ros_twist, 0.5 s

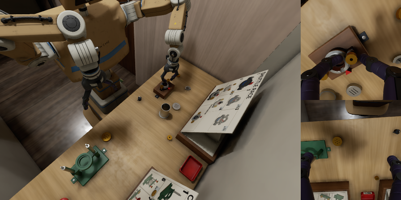R 368 -176 285, 0 0 -100, 0 100 0, 126, tips 0 -74 146, 0 74 147. L 402 261 84, -1 0 -100, 44 90 -1, 27, tips 0 22 145, 0 -22 146. Base. Camera 744 -291 832, -35 40 -85, 69 72 6

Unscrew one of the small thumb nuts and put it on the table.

right_twist: {linear: {x: 0.000, y: 0.000, z: 0.000}, angular: {x: 0.00, y: 0.00, z: 0.00}}
right_gripper: {position: 0.126}
right_thumb: {thumb_x: 0.000, thumb_y: 0.000, thumb_z: 0.000}
right_index: {index_x: 0.000, index_y: 0.000, index_z: 0.000}
left_twist: {linear: {x: 0.000, y: 0.000, z: 0.000}, angular: {x: 0.00, y: -0.02, z: -2.07}}
left_gripper: {position: 0.027}
left_thumb: {thumb_x: 0.000, thumb_y: 0.000, thumb_z: 0.000}
left_index: {index_x: 0.000, index_y: 0.000, index_z: 0.000}
cmd_vel: {linear: {x: 0.000, y: 0.000}, angular: {z: 0.000}}
